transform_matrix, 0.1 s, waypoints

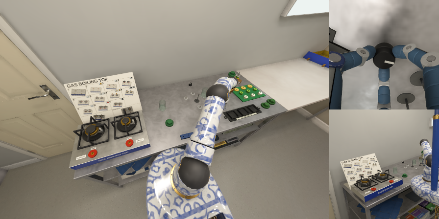R 450 -481 897, 0 0 -100, 100 4 0, 28, tips 0 -22 146, 19 11 146, -19 11 146. Base. Camera 13 127 1597, 61 -19 -77, -31 -95 0
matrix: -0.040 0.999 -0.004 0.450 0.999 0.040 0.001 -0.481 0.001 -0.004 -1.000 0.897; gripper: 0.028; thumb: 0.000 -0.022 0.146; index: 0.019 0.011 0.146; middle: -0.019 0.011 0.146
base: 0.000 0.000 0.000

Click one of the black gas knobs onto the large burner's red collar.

matrix: -0.031 1.000 0.004 0.444 1.000 0.031 0.001 -0.428 0.001 0.004 -1.000 0.933; gripper: 0.014; thumb: 0.000 -0.015 0.143; index: 0.008 0.004 0.141; middle: -0.009 0.005 0.142
base: 0.000 0.001 0.001
